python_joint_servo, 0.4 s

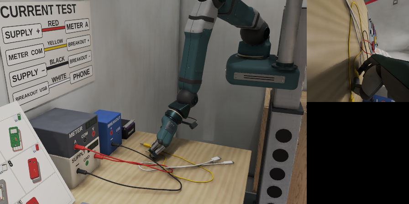R joints -61 59 110 -40 -52, 349 493 821, 60 11 -79, -18 98 0, 1, tips 17 34 106, 19 56 108, 6 44 66. Torso joints 714. Base. Camera 41 1336 1330, 31 -89 -33, -94 -33 0
arm.servo_j([-1.071, 1.036, 1.926, -0.706, -0.914])
arm.gripper.move(0.001)
arm.move_thumb(0.017, 0.034, 0.106)
arm.move_index(0.019, 0.056, 0.108)
arm.move_middle(0.006, 0.044, 0.066)
torso.move(0.714)
base.move(0.000, 0.000, 0.000)

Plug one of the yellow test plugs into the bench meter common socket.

arm.servo_j([-1.072, 0.948, 1.960, -0.664, -0.897])
arm.gripper.move(0.000)
arm.move_thumb(0.019, 0.052, 0.096)
arm.move_index(0.022, 0.039, 0.097)
arm.move_middle(0.006, 0.045, 0.064)
